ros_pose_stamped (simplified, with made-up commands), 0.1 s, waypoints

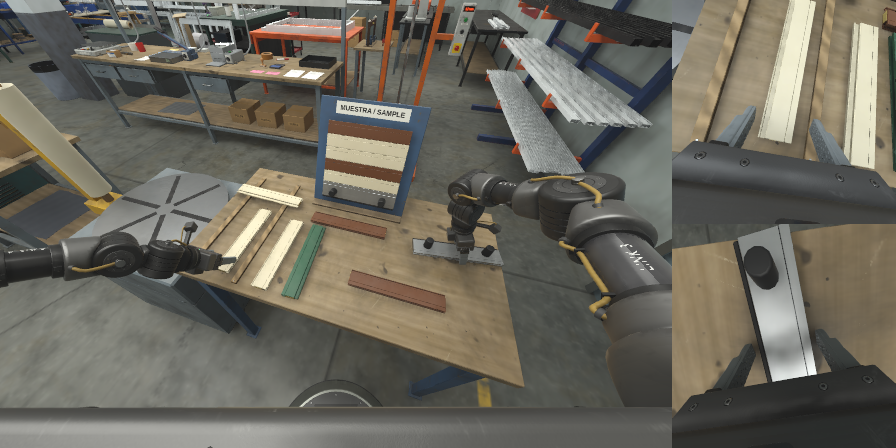R 585 -443 17, -5 -30 -95, -99 17 0, 85. L 532 375 59, 56 -18 -81, -30 -95 0, 76. Base. Head 0 49. Camera 128 0 679, 66 0 -75, 0 -100 0
right_pose: {position: {x: 0.5854, y: -0.4430, z: 0.0166}, orientation: {x: 0.637, y: -0.755, z: 0.099, w: 0.118}}
right_gripper: {position: 0.0848}
left_pose: {position: {x: 0.5325, y: 0.3753, z: 0.0590}, orientation: {x: 0.939, y: -0.146, z: 0.308, w: 0.045}}
left_gripper: {position: 0.0756}
base: {forward: 0.0000, left: 0.0000, turn_left: 0.000}
head: {pan: 0.000, tilt: 0.849}

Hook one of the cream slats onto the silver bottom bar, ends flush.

right_pose: {position: {x: 0.5855, y: -0.4430, z: 0.0166}, orientation: {x: 0.638, y: -0.755, z: 0.099, w: 0.118}}
left_pose: {position: {x: 0.5207, y: 0.3854, z: 0.0589}, orientation: {x: 0.939, y: -0.151, z: 0.306, w: 0.049}}
base: {forward: -0.0001, left: 0.0000, turn_left: 0.000}
head: {pan: -0.009, tilt: 0.856}
